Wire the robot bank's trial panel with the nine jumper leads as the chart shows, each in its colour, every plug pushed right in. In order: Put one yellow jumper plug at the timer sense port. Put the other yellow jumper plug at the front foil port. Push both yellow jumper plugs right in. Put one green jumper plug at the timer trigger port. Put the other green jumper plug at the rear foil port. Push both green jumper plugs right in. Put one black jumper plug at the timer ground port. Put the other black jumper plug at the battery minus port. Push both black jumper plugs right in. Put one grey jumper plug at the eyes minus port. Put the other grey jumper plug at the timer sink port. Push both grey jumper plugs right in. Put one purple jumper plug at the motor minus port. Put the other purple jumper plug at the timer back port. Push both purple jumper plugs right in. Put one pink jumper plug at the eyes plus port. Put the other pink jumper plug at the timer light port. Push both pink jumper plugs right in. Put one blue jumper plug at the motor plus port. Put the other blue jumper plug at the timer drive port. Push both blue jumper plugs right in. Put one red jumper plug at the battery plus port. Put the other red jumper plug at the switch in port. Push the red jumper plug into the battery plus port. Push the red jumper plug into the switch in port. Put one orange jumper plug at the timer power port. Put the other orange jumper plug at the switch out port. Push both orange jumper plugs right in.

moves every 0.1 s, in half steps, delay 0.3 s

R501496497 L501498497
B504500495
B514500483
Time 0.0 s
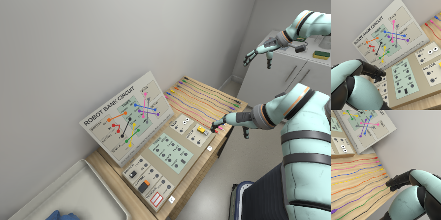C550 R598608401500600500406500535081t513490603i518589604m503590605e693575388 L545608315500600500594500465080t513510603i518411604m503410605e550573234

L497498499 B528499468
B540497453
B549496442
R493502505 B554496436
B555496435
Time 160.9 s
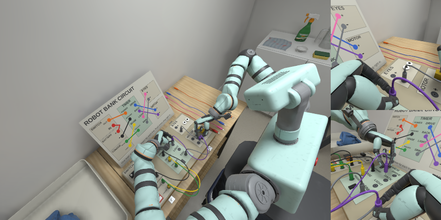C550 R529660340484573433403500523002t512527604i513547606m506537555e597615426 L495660338566573517524501403002t513471604i514452605m505462553e494612240

R504510498498500501500 L504508498
R504506500 L504504500
R503504501 L503504501
hold
hold
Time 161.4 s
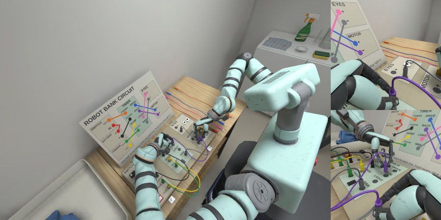C550 R528664340484571431403501523002t512527604i513547606m506537555e597619427 L495663338566572519525503403002t513471604i514452605m505462553e493613240

Rt501508498i501492497
Rt501509498i502491497m500500499
Rt501512497i502488496 Lt502486495i502514494
R502502499t502517494i503483493 L504502500502500499500t502482493i503518492
R502506499t502521492i503479490m500501499 L504506498t502481493i503519492
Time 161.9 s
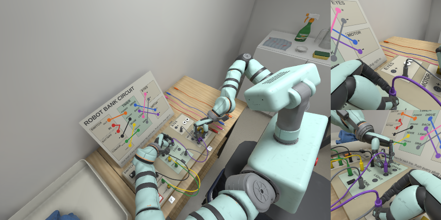C550 R528665340484571431403501523002t513527604i513547606m506537555e596620427 L495664338566572519525503403002t513471604i514452605m505462553e493613240

R502508499499500498500i504479490 L502506499502500499500
R503506501t502521492 L502504499i502519491
Rm500500499
R502502499 L503500501
hold
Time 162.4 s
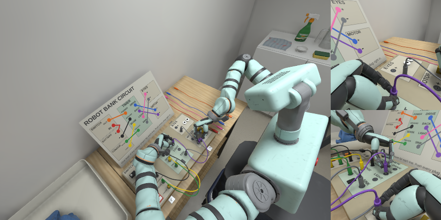C550 R528666340485570431403502523001t513528604i514546606m506538553e596621427 L495665338567572520525504403001t515471604i517453606m505462553e493613240

hold
R502498499
L502496499t501485494i503514494
Rt502515495i503486494m500500502 Lt500495499i501505499
Rt500504498i500499498m500499504 L504496500t500501500i499500500
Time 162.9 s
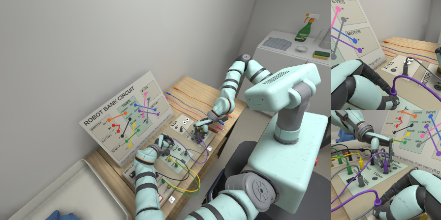C550 R528666340485570431403502523001t513528605i514546605m506538553e596621427 L495666338567572520525504403001t514471604i514453605m505462553e493613240

Rt500497500i499507500m500497507 Lt500501500i499499500
R504496500t499495500i497508500m500499507 Lt500502499i499499499
Ri498508500 Lt500502500i499498500
Rt500497500i499504500m499501503 Lt500504500i499496500
R502498499t500499500i500501500
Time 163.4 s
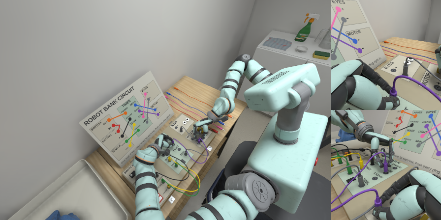C550 R528666340485571431403502523004t513527604i514550605m506536558e596621427 L495666338567572520525504403004t514473604i514451606m505462553e493614240

Ri500499500 Lt500501500i500497500m500500503
Lt499500500i500498500m500501505
Li500498500m500501507
Lm500500504
Lm500500502
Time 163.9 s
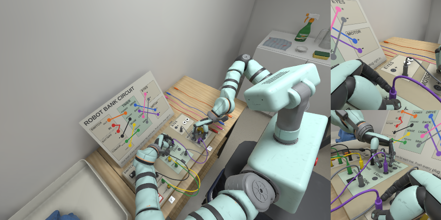C550 R528666340485571431403502523010t513523604i513555605m505536562e596621427 L495666338567572520525504403010t514477604i513447605m505462554e493613240

Lm500500502
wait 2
R503494497504500500500 L504494500496500502500m500500501
R505492496507500501500t500503500i500497500 L504494500492500501500t500498500i500503500m500501502
R505492496505500502500t500505500i500495500 L504494500494500501500t500495500i500506500
L504496500
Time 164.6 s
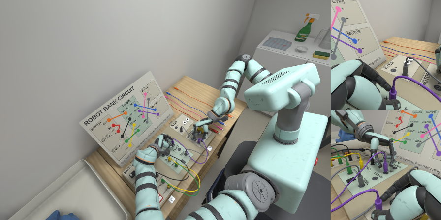C550 R528666340485571431403502524010t513523604i513555605m505536562e596620427 L495666338567572520525504403010t513477604i513445606m506463561e493613240

Rt500505500i501495500 Lt500496500i501506500
Rt500504500i501495500 Lt500496500i501506500
Rt500501500i500498500 Lt500496499i501506498m500500499
Rt501512497i502488496m500500499 Lt501486495i502515494m500500498
Rt502522492i504479491m500500497 Lt502477490i504522488m500500497
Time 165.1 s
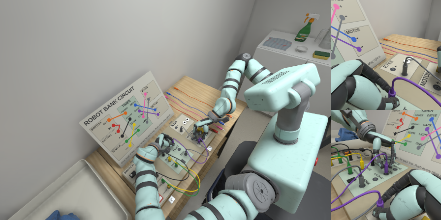C550 R528665340484573433403500524003t513528605i513550606m505536562e595619426 L496665338566573517525500403003t513473605i513450606m506464563e493613241

R502498499500498500500t503527488i505474487 L502496499500504500500t503475489i505523488m500500497
R502502499500484500500i505474487m500500497 L503498501500518500500t503475489i505524488m500500497
R500504500500474500500t503526488m500500497 L502500504500530500500m500500497
R503506501500496500500 L501504506500536500500
R504508500500524500500m501500497e488520499 L500506504500534500500i505525487m500500497
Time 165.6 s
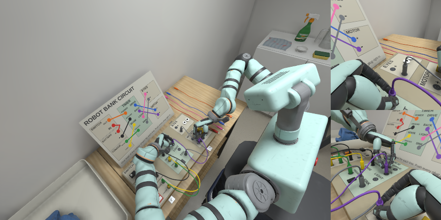C550 R528665340486573433402500521000t513530605i513548606m505537560e596618426 L496665338567573515522500402000t513471604i513453605m506464559e492612243

R506508499500536500500e482516493 L502506499499506503500
R505508498500538500500e475512487 L502506495499476503500
R505506496502540499500m500500498e466510482 L501504493500464500500t501476489m500500498
R505506496502534499500e466518482 L502504495500462500500
R501506497500506500500e490536502 L502506495500460500500
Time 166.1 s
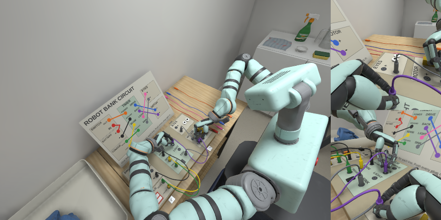C550 R529666340479573435405500531000t514531604i514548606m506537556e593620425 L495666338568573503504500400000t514471604i514453605m506464555e490612247

R497506499499478498500m500501498e515536520 L503504497500466500500m500499499
R498504501499464498500 L504504500498494501500
R498504501500462500500 L503504501498522501500
R496502502500462500500 L502504504500534500500
R497502499500466500500e512482501 L502504504500538500500
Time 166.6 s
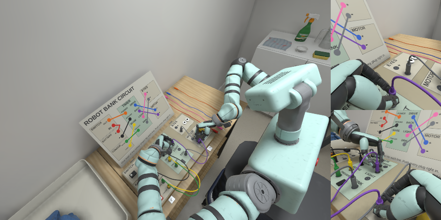C550 R529667340475573436407501537000t514531604i514548606m506537553e593625426 L495666338564573524534500406000t514470604i514452605m506463553e494614239

R502502499500494500500 L502502504500540500500
R504502498500522500500 L503502503500534500500
R505502498500536500500 L504502498500506500500
R505502498500540500500 L503502497500476500500
R505502496500540500500 L501502493500464500500
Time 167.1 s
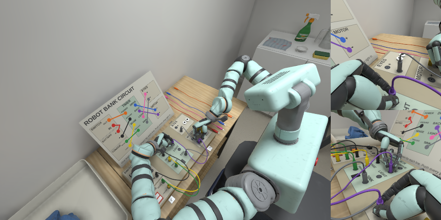C550 R528667340488573433402500518000t514530605i514548606m506538553e595624427 L495667338569573502502500400000t514470604i514453605m506463553e488612250

R505502496500534500500 L502502495498462501500
R501504497500506500500 L503502497498460501500
R498504501500478500500 L503502497500466500500
R498504501500464500500e528504518 L504502498500494500500
R496506502500464500500 L501502502500518500500
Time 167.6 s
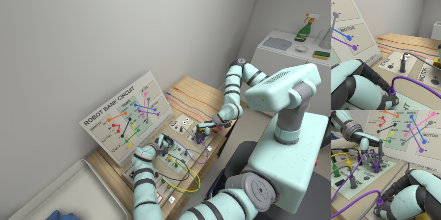C550 R529667340468573439412500547000t512531604i514548606m506538553e590625424 L495667338566573517525500403000t514470604i514453605m506463553e493614240

R498504501500478500500 L502502504500518500500
L503502501
hold
hold
Rt500513495i502486494 Lt501488496i502513495
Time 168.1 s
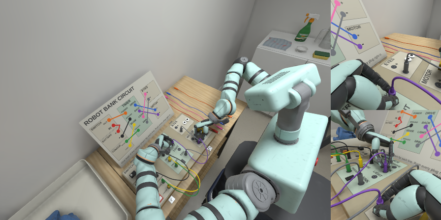C550 R529667340483573433403500524000t514530604i514548606m506538553e595625427 L495667338567573517525500403000t514470604i514453605m506463553e492614241

Rt500499500i500499500 Lt501500500i500501500
Ri500501500 Lt500501500i500499500
Rt500499500i500502500 Lt500501500i500499500
Rt500499500i500502500 Lt499501500i500498500
Rt500498500i500503500 Lt500502500i500498500
Rt499494500i499506500m500499504 Lt499506500i499493499m500500502
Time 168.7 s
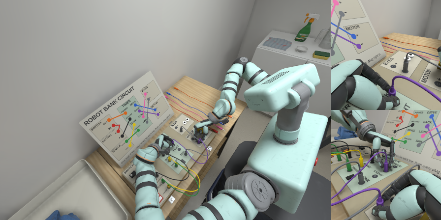C550 R528668340484573433403500524003t515528605i514550606m506538553e595625427 L495668338567573517525500403003t514473604i514451606m506463553e492614241

Rm500500505 Li499494499m500501506
Rt499497500m500500505 Lt499503500i499496500m500500504
Lm500500502
Ri499500499 Lm500500502
Rm500500502
Rt499500500
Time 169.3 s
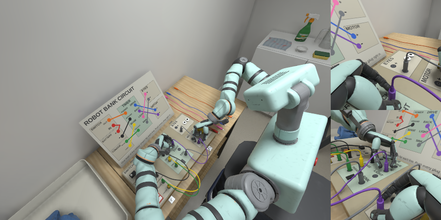C550 R528668340484573434403500524012t514522605i513556606m506537557e594625427 L495668338567573517525500403012t513478604i513444605m506463557e492614241

R503496501 L502496499m499500502
R503492503m499500502 L500490500
R504486505 L497484499m500500502
R505476511500498500500 L492476497m500500502
R508464518m500500501 L485464496
R509454531504498500500 L478452501500502500500
R512444543510496502500 L472444510500506500500
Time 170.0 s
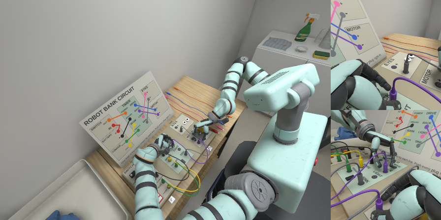C550 R529666341484573433403500524012t513522605i512556605m505537561e596623428 L494666338567573517525500403012t513478604i513444606m505464561e493614240

R512436553516492506500 L468438523500508500500
R511432561523486507500 L468434536498508501500
R508436564527484508500 L471438543498510501500
R506446563528484510500 L480448544500510500500e485472570
R499458562531482511500 L492460543499508498500
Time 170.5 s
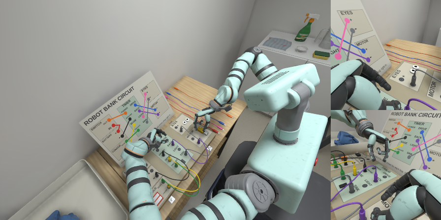C550 R531652352485579440402495519012t513522605i512556605m505537562e612608429 L486652341567573514521500402012t513478604i513444606m505464562e491609247

R490474557531480511500 L506474539499506498500
R484488553529478511500 L517488534499506498500
R479496551529478511500 L524496531
R478498549530480513500 L527500532498502501500
R478498549530480513500 L529498531497504499500
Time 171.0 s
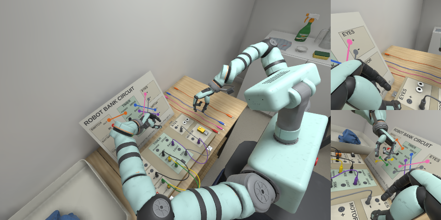C550 R530642368485590459401484501012t513522605i512556605m505537562e620604430 L483641351569572508513498401012t513478604i513444606m505464562e488605259

R479500551529478511500 L529498531499504498500
R478500549527478512500 L527500532499504498500
R476500550528480514500 L527500532499504498500
R476500550530480513500 L529500531499504498500
R478500549529480511500 L529500531497504499500
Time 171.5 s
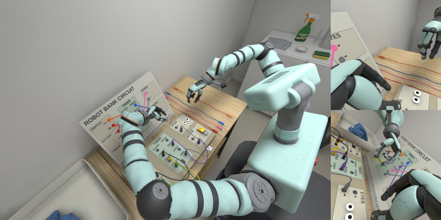C550 R523642385481597483407476473012t513522605i512556605m505537562e618611432 L490642361570571503509496400012t513478604i513444606m505464562e487603269

R480500548529480511500 L527500532
R479500551530480513500e488518503 L527500532499504498500
R479500551528480514500e486518502 L529500531499504498500
R475506548529480511500 L528502529499502498500
R472512547530482513500 L532504528499500498500
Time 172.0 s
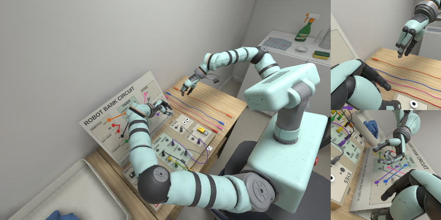C550 R516642398472596502416476451012t513522605i512556605m505537562e616616433 L496642369571571500505494400012t513478604i513444606m505464562e487602276

R467526545532486512500 L535512524499496498500
R461542541534490513500 L537518521499490498500
R456556539535494515500 L541526519497486499500
R453564538535496515500 L545532518497484499500
R454566535532496514500 L544534516499484498500e505494517
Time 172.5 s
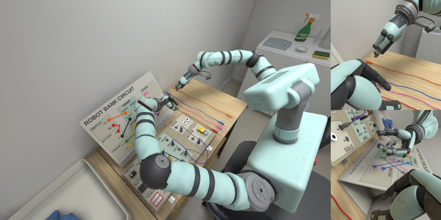C550 R506647414458587524430485430012t513522605i512556605m505537562e610624434 L505645378572569499505493400012t513478604i513444606m505464562e488602284

R459564531527498512500 L538538512499486498500e507492521
R467558523522498510500 L527540508499490498500e506496524
R479548516514500507500 L517540504500494500500
R487536510507500506500 L511534500498496501500
R493522503503500503500 L504522498
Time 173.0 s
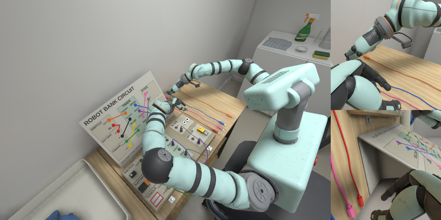C550 R494665425447572545434498425012t513522605i512556605m505537562e603635432 L516655383573568507518491402012t513478604i513444606m505464562e490600288

R500510500 L501510497
L503502497
hold
R501496497
hold
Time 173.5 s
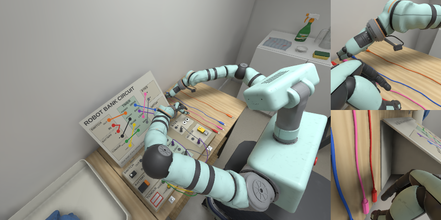C550 R490673427445568548434500425012t513522605i512556605m505537562e602639432 L517663384573568508521490403012t513478604i513444606m505464562e489602289

hold
hold
R503496497 L501498497
R502496495
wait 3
R499502503
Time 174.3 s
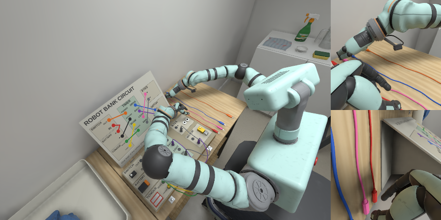C550 R490672427445568549434500425012t513522605i512556605m505537562e601639432 L517663383573568508521490403012t513478604i513444606m505464562e489602289

R496508506
R494514507
R492518508
R496518506
R500516500e491508495
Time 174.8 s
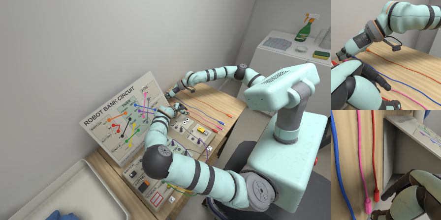C550 R489675428445568548434500425012t513522605i512556605m505537562e600641431 L517663383573568508521490403012t513478604i513444606m505464562e489602289

R501510497 L502496499
R503504497
hold
hold
Rt501504499i500498500
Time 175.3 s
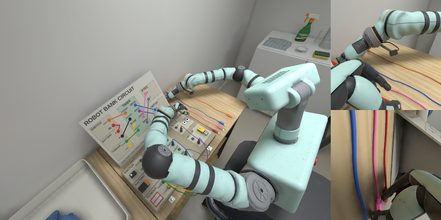C550 R488679429445568548434500425012t512522605i512556605m505537562e599642431 L517663383573568508521490403012t513478604i513444606m505464562e489602289

Rt501506499i501496500
Rt501506500
Ri500496500
R502498499t500503500i500495500
Rt500505500i500495500
Ri500495500
Rt500502499i500497499
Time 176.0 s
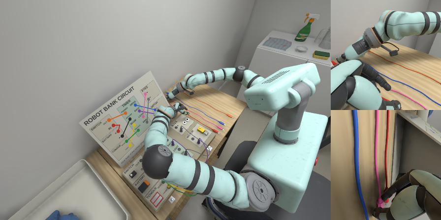C550 R488679429445568548434500425005t513528605i513553605m505537562e599642431 L517663383573568508521490403012t513478604i513444606m505464562e489602289

Rt501506497i501493497m500499499
Rt501510496i502488496m500500497
Rt501511496i502487495
Rm500500497
Rm500500497
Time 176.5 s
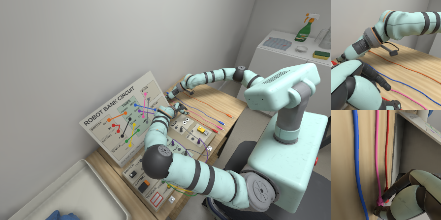C550 R488679429445568548434500425001t512530604i513550605m505537561e599642431 L517663383573568508521490403012t513478604i513444606m505464562e489602289

Rt502511496
Ri502489496m500500497
hold
R504492498
R505484498m500500498
R509464496494504501500t501509497i502490497m500500498
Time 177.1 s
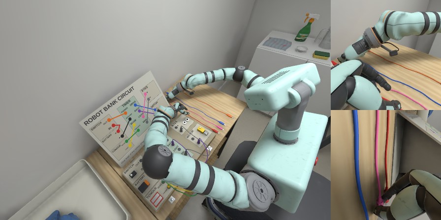C550 R488679429445568548434500425000t513530604i513550605m505537556e599642431 L517663383573568508521490403012t513478604i513444606m505464562e489602289

R516446497487508501500t501505499i501494498
R522430501481514502500t500504499i500495498
R526420504477518501500m500500501
R528418505472520501500i500495499
R529416507470520502500
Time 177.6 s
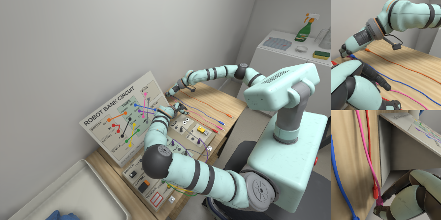C550 R491669430447572546430493429002t513529604i513550605m505537553e603637432 L517663383573568508521490403012t513478604i513444606m505464562e489602289

R527414508472520501500i501495499m500500501e520458502
R529416507472520501500e518460501
R528418505471520504500e520464500
R527420506471520504500
R527422506472520501500
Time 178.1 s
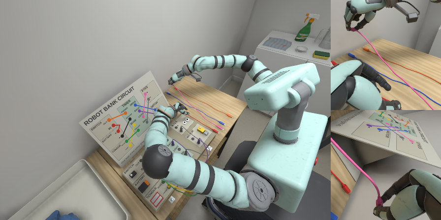C550 R499647431454582535418475449002t513530604i513550606m505537555e610625434 L517663383573568508521490403012t513478604i513444606m505464562e489602289

R527424506472520501500
R526424504470520502500
R528424503470522502500
R529426501473522503500
R530430498473520503500
